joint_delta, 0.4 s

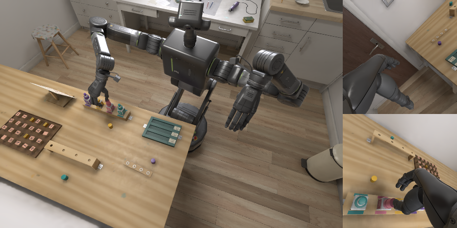R joints 132 66 -115 122 72 -73 68, 479 -287 135, -3 1 -100, 98 -18 -3, 30, tips 13 25 123, 23 70 125, 6 69 125, -10 40 66, -21 39 59. L joints 153 79 -90 118 101 -103 40, 346 353 335, 0 0 -100, -100 0 0, 96, tips 15 12 123, 21 -106 124, 4 -106 125, -13 -107 122, -28 -104 102. Torso joints 190. Base. Camera 797 314 901, -48 -26 -84, -50 86 2

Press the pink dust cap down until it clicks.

R532498497499522484491501t503499501i500500500m500500500r500500499l501500500 L501500501499501498500500 B500500500
